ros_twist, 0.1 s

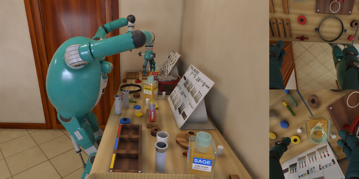R 440 81 213, 1 -1 -100, 47 88 0, 107, tips 0 -63 146, 12 62 146, -12 62 146. L 299 418 328, 0 0 -100, 0 -100 0, 126, tips 0 75 145, 12 -74 147, -12 -74 147. Base. Camera 391 -1224 544, -4 94 -34, 100 4 0

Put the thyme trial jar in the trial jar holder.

right_twist: {linear: {x: 0.000, y: 0.000, z: 0.000}, angular: {x: 0.00, y: 0.00, z: 0.00}}
right_gripper: {position: 0.108}
right_thumb: {thumb_x: 0.000, thumb_y: 0.000, thumb_z: 0.000}
right_index: {index_x: 0.000, index_y: 0.000, index_z: 0.000}
right_middle: {middle_x: 0.000, middle_y: 0.000, middle_z: 0.000}
left_twist: {linear: {x: 0.000, y: 0.000, z: 0.000}, angular: {x: 0.00, y: 0.00, z: 0.00}}
left_gripper: {position: 0.126}
left_thumb: {thumb_x: 0.000, thumb_y: 0.000, thumb_z: 0.000}
left_index: {index_x: 0.000, index_y: 0.000, index_z: 0.000}
left_middle: {middle_x: 0.000, middle_y: 0.000, middle_z: 0.000}
cmd_vel: {linear: {x: 0.045, y: 0.063}, angular: {z: 0.00}}
